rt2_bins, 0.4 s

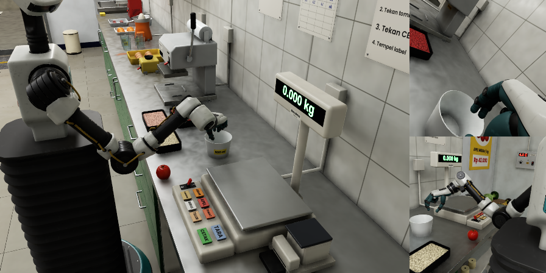R 587 -114 135, 22 26 -94, 60 72 34, 32, tips 15 23 124, 24 70 125, 6 70 125, -10 40 66, -22 39 60. Camera 154 -1272 819, 28 82 -49, 95 -32 0

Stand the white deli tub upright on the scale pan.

0 126 131 99 128 128 128 209 128 138 126 127 123 127 128 124 127 128 128 126 127 129 126
